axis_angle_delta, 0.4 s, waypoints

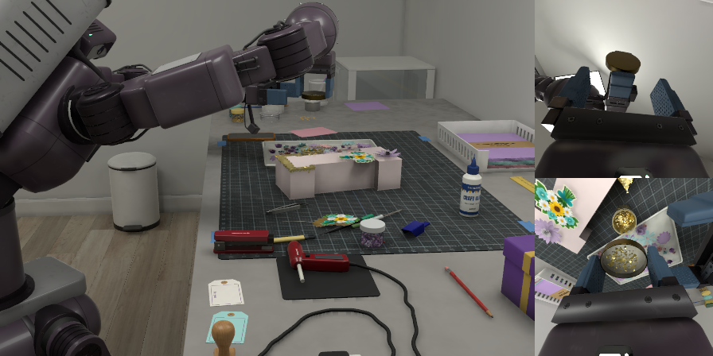R 789 -333 226, 0 1 -100, -37 93 1, 66. L 764 -267 216, 37 -93 0, 93 37 0, 94. Camera -477 -1298 514, 71 63 -31, 66 -75 -1

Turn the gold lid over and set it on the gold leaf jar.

right position: 0.0 0.0 0.0; gripper: 5.7
left position: 1.6 -4.3 0.0; rotation: 0.38 0.28 0.88 0.1; gripper: 7.9
